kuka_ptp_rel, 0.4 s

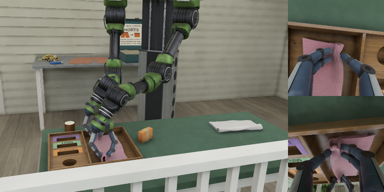R joints -25 18 83 -35 -74 -99, 635 -21 44, 23 20 -95, -67 74 0, 21, tips 0 -19 145, 12 19 146, -12 19 146. L joints -10 39 50 16 -48 129, 780 110 44, 23 21 -95, 67 -74 0, 20, tips 0 19 146, 12 -18 147, -12 -18 146. Torso joints 629. Base. Camera 1629 627 575, -89 -37 -28, -39 92 3

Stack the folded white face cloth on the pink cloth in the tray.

R: PTP_REL {A1 0.09, A2 0.82, A3 5.18, A4 0.82, A5 -4.91, A6 -3.51}
R: GRIP(22.5)
R: SET_thumb({thumb_x 0.0, thumb_y 5.2, thumb_z -0.4})
L: PTP_REL {A1 0.00, A2 -0.66, A3 7.52, A4 -1.48, A5 -6.61, A6 2.35}
L: GRIP(22.2)
L: SET_thumb({thumb_x 0.0, thumb_y -3.1, thumb_z 0.1})
L: SET_index({index_x 0.0, index_y 2.5, index_z -0.1})
L: SET_middle({middle_x 0.0, middle_y 2.1, middle_z -0.1})
